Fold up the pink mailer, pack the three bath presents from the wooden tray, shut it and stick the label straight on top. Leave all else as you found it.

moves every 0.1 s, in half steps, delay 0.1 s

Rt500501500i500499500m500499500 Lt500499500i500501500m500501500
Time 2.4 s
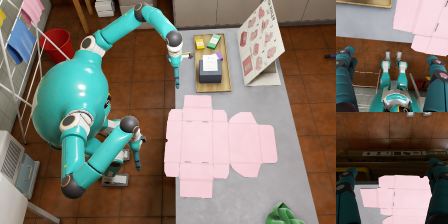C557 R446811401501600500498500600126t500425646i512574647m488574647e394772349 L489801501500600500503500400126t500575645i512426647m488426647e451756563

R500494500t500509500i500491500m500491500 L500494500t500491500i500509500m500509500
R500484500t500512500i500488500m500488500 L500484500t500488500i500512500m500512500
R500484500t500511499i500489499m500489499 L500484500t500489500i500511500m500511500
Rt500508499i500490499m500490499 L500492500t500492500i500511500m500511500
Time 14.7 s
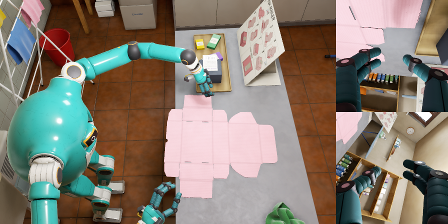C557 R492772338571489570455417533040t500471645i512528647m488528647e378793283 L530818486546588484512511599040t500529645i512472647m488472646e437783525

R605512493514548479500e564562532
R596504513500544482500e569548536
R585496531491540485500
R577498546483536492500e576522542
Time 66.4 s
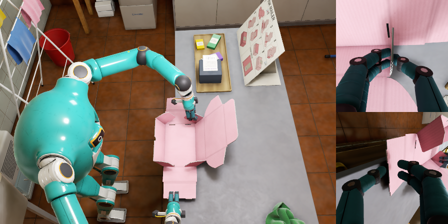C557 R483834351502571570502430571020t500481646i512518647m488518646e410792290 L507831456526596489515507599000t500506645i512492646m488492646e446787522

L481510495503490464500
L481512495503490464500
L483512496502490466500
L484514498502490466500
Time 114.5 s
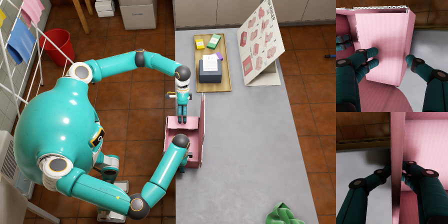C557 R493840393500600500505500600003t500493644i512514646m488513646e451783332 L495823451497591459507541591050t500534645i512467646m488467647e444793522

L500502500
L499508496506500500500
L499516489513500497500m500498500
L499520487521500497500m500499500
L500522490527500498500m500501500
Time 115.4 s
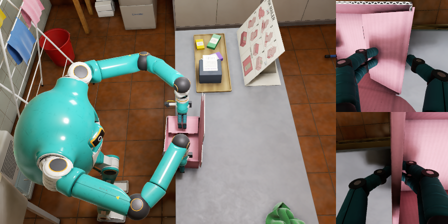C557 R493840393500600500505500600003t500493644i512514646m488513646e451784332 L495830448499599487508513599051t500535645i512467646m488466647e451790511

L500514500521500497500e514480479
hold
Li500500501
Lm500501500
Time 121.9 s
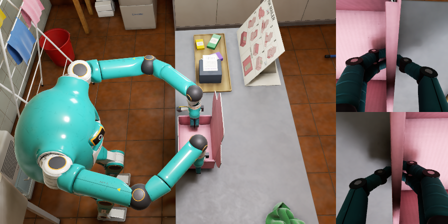C557 R510833390500600501501499600003t500494644i512515646m488514646e453779341 L510833451500600500504500600004t500510643i512489645m488489645e458785503

B504522489
B505525488
B506529486
B506532485
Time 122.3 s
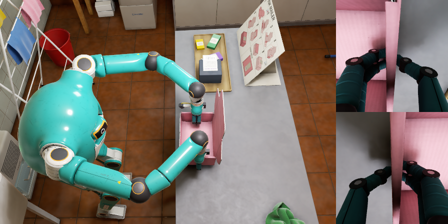C557 R511833394500600501505499600003t500494644i512515646m488514646e453779348 L512833455500600500507500600004t500510643i512489645m488489645e463785510

B506533484
B507535483
B508537482
B508538481
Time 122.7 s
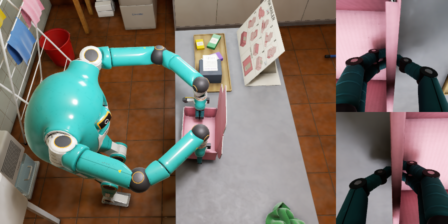C557 R513833401500600501510499600003t500494644i512515646m488514646e452779359 L518833463500600500512500599004t500510643i512489645m488489645e471785520

B508538481
B508538481
B507538482
Lt500483491 B507537482
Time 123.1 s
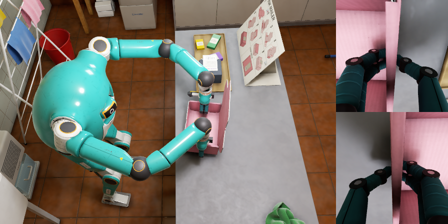C557 R516833409500600501515499599003t500494644i512515646m488514646e453779370 L524833470500600500518500598004t500510643i512489645m488489645e480785530

B507536482
B507534483
B507532484
B506529486
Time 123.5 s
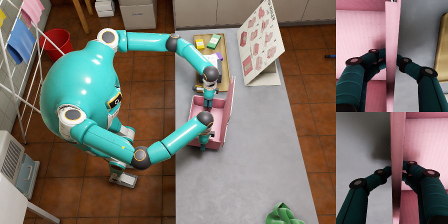C557 R518833416500600501520499598003t500494644i512515646m488514646e453779380 L529834477500600500523500597004t500510643i512489645m488489645e489785538

B505526487
B504523489
B504519490
B503516492
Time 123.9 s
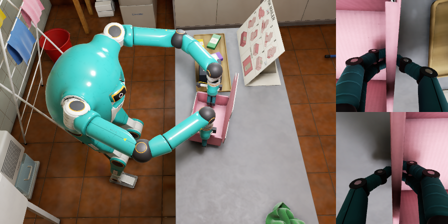C557 R520833421500600501524499597003t500494644i512515646m488514646e454779387 L533833481500600500526500597004t500510643i512489645m488489645e495785544

B502512494
B501508496
hold
hold
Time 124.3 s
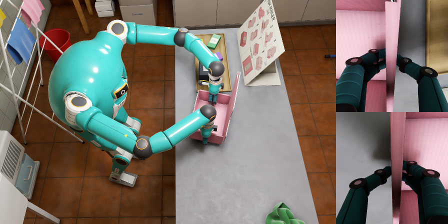C557 R521833423500600501525499597003t500494644i512515646m488514646e454779389 L535834482500600500527500596004t500510643i512489645m488489645e498785546

hold
hold
hold
R500508500 L500508500
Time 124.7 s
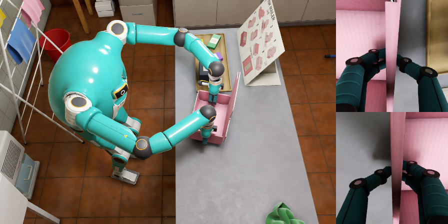C557 R521833422500600501525499597003t500494644i512515646m488514646e454779389 L535834482500600500527500596004t500510643i512489645m488489645e497785546

R500516500 L500516500
R500522500 L500522500
R500520500 L500520500
R500520500 L500520500
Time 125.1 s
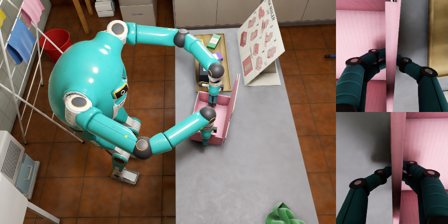C557 R521837422500600501525499597003t500494644i512515646m488514646e454781389 L535837482500600500527500596004t500510643i512489645m488489645e497787546

R500518500 L500518500
R500512500 L500512500
hold
hold
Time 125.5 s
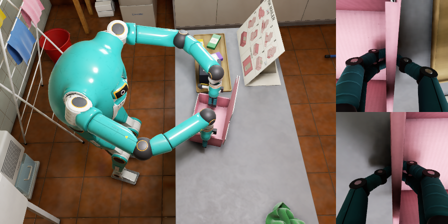C557 R521840422500600501525499597003t500494644i512515646m488514646e454782390 L535840482500600500527500596004t500510643i512489645m488489645e497788546

Rt500514492i500488496m500487494
Rt500505498i500496499m500495499
Rt500499500i500501500m500501500
Rt500498500i500502500m500502500
Rt500497500i500503500m500503500
Rt500497500i500504500m500504500
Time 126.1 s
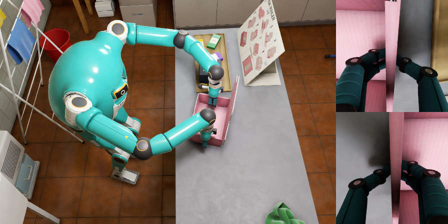C557 R521840422500600501525499597008t500491644i512517646m488516647e454782390 L535840482500600500527500596004t500510643i512489645m488489645e497788546

Rt500484500i500512500m500511500
Rt500476501i500519500m500519500
Rt500473501i500525500m500525500
Rt500478501m500518500
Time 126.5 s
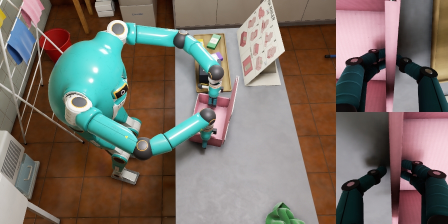C557 R521840422500600501525499597040t500472645i512531647m488530647e454782390 L535840482500600500527500596004t500510643i512488645m488489645e497788546

Rt500487500i500509500
hold
hold
Rt500499500 Lt500482490i500513495
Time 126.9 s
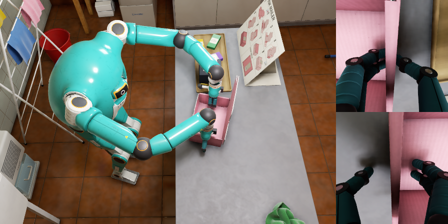C557 R521840422500600501525499597071t500456646i512544647m488543647e454782390 L535840482500600500527500596004t500510643i512488645m488489645e497788546

hold
hold
R500498500
R500490500
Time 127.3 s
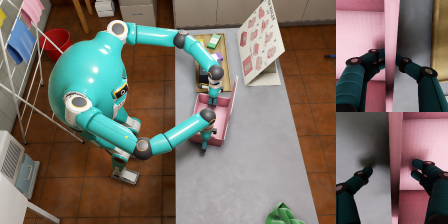C557 R521840422500600501525499597071t500455646i512544647m488543647e454782390 L535840482500600500527500596004t500509643i512488645m488489645e497788546

R500478500
R500454500
R500434500
R506422501504506499500
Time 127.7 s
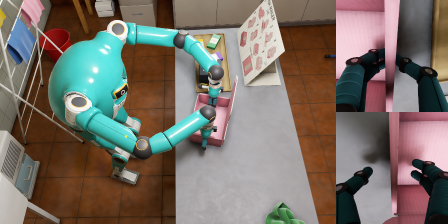C557 R521830422500600501525499597071t500455646i512544647m488543647e454778389 L535840482500600500527500596004t500509643i512488645m488489645e497788546

R513424507513516499500
R526440519529538499500
R532458531546558499500
R525474539555564503500e488518483
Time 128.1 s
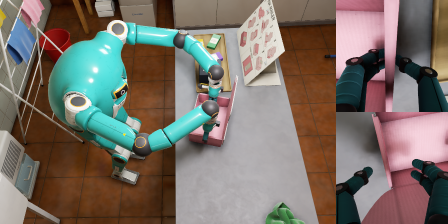C557 R527816428506597525554475581071t500455646i512544647m488544647e455775389 L535840482500600500527500596004t500509643i512488645m488489645e497788546

R514482543558564508500
R503490548563560513500
R494498550566556518500
R489506553568550523500
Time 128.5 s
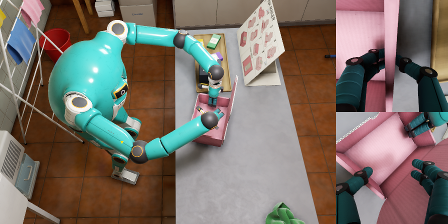C557 R528815438515581557581457540071t500455646i512544647m488544647e449785383 L535840482500600500527500596004t500509643i512488646m488489645e497788546

R488510555570544526500
R492514556573538530500
R499516555574532533500
R512516552576526535500
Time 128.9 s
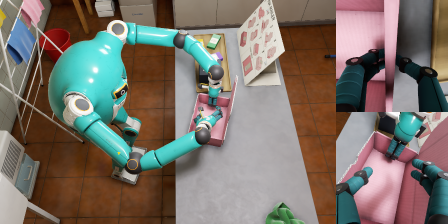C557 R526817451523546586594467492071t500455646i512544647m488544647e442804383 L535840482500600500527500596004t500509643i512488646m488489645e497788546

R523516547572518532500
R518510529545510519500e499544539
R505504512517504506500e499514512
hold
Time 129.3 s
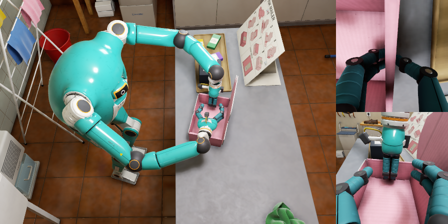C557 R530818457527518595596487475071t500455646i512544647m488544647e441814390 L535840482500600500527500596004t500509643i512488645m488489645e497788546

hold
R500502500500500500500
hold
R503502513 Lt500488494i500509496m500508497
